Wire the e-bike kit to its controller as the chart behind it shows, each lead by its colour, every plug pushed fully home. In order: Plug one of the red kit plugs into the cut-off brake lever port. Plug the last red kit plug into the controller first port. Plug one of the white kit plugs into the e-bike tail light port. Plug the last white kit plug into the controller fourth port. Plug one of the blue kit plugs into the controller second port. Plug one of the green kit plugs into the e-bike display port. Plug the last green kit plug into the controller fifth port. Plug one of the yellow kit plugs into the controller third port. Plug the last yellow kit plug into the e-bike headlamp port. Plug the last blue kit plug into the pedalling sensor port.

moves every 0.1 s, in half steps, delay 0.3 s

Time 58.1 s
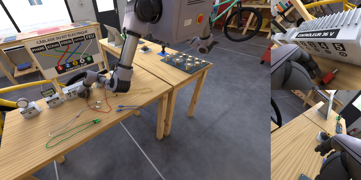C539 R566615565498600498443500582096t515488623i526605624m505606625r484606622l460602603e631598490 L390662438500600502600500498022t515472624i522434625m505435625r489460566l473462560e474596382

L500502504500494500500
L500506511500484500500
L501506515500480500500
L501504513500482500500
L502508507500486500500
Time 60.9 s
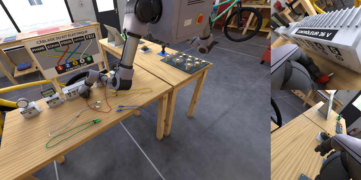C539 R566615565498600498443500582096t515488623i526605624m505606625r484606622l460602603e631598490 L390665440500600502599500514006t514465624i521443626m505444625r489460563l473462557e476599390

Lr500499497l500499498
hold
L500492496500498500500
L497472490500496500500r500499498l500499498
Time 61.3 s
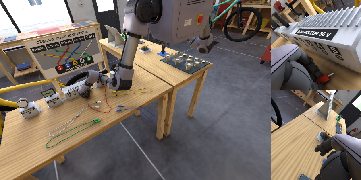C539 R566615565498600498443500582096t515488623i526605624m505606625r484606622l460602603e631598490 L390665440500600502599500514006t514465624i521443626m505444625r489460559l473462554e476599390

L490456475500488500500
L483454450500478500500
L477462431500470500500r500498499l500499499
L476472424500468500500
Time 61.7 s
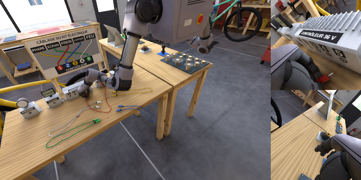C539 R566615565498600498443500582096t515488623i526605624m505606625r484606622l460602603e631598490 L390661439500600502599500517006t514465624i521443626m505444625r488459557l473461552e475598388

L476476424500466500500
L476478424500466500500
L477480431500470500500
L481484443498476499500
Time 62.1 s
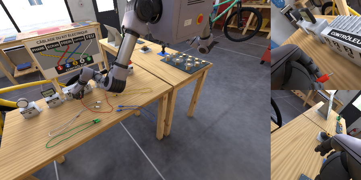C539 R566615565498600498443500582096t515488623i526605624m505606625r484606622l460602603e631598491 L385653424499600502592500538006t514465624i521443626m505444625r488457555l472460551e469592378

L490490466498486499500
L497496486
L500500496500498500500
L500500500
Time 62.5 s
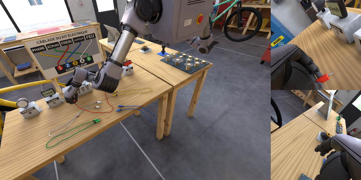C539 R566615565498600498443500582096t515488623i526605624m505606625r484606622l460602603e631598491 L380649410499600502583500556006t514465624i521443626m505444625r488457555l472460551e462583369

hold
L493504508498500499500
L481514521498496499500
L469522535499494497500
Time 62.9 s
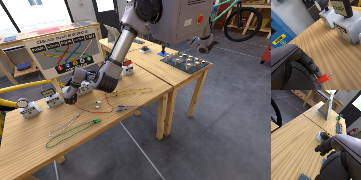C539 R566615565498600498443500582096t515488623i526605624m505606625r484606622l460602603e631598490 L380649409499600502582500558006t514465624i521443626m505444625r488457555l472460551e461581368

L462526543498496499500
L458524548498496499500
L456522552
L463514546
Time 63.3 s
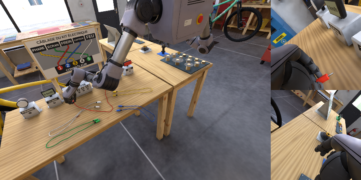C539 R566615565498600498443500582096t515488623i526605624m505606625r484606622l460602603e631598490 L375652414500600501580499560006t514465624i521443626m505444625r488457555l472460551e461587378

L476506534
L486500520
L491500513
L492500510
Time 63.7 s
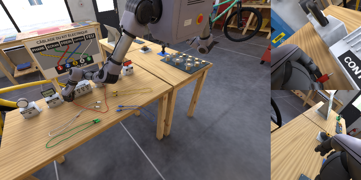C539 R566615565498600499443500582096t515488623i526605624m505606625r484606622l460602603e631598490 L367656425501600501579499561006t514465624i521443626m505444625r488457555l472460551e457592398

hold
hold
hold
L499500502
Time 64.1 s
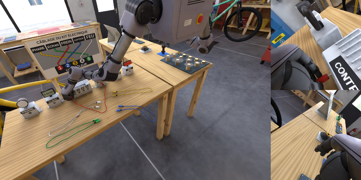C539 R566615565498600498443500582096t515488623i526605624m505606625r484606622l460602603e631598490 L365656427500600501579499561006t514465624i521443626m505444625r488457555l472460551e456592403

L499498504
L496498505
hold
L499500502
hold
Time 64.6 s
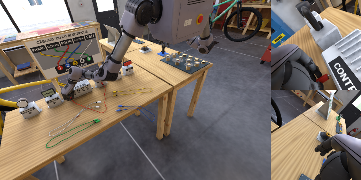C539 R566615565498600498443500582096t515488623i526605624m505606625r484606622l460602603e631598490 L365656428500600501579499561006t514465624i521443626m505444625r488457555l472460551e456592404

hold
L495500509
L491498513502502501500
L493498512
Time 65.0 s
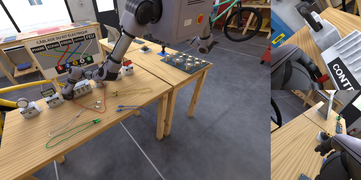C539 R566615565498600498443500582096t515488623i526605624m505606625r484606622l460602603e631598490 L364656428500600501579499561006t514465624i521443626m505444625r488457555l472460551e456592405

L495496509
hold
hold
hold
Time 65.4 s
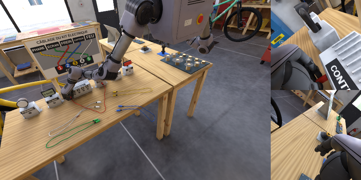C539 R566615565498600498443500582096t515488623i526605624m505606625r484606622l460602603e631598490 L364656429500600501579499561006t513465624i521443626m505444625r488457555l472460551e455592406

L494498510t503482493i499511496m500508496r500501501
L492498514501500503500t503478492i499513496m500510496
L491496518i499513495m500510495
L489494522503502503500t504478492
